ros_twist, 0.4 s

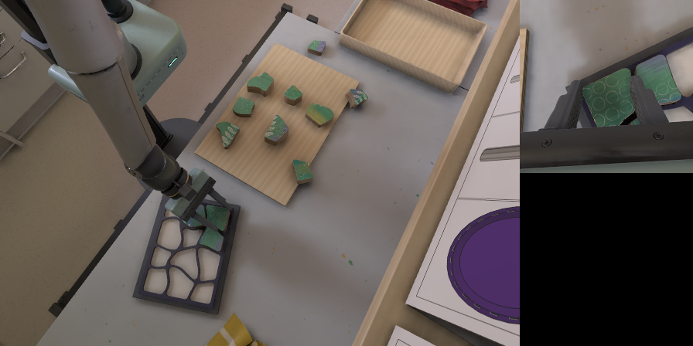R 502 -175 51, 70 -1 -71, -1 -100 0, 49. Camera 673 -229 758, -20 26 -94, 85 53 -3

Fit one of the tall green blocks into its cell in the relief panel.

twist: {linear: {x: 0.000, y: 0.000, z: 0.000}, angular: {x: 0.00, y: 0.00, z: 0.00}}
gripper: {position: 0.086}
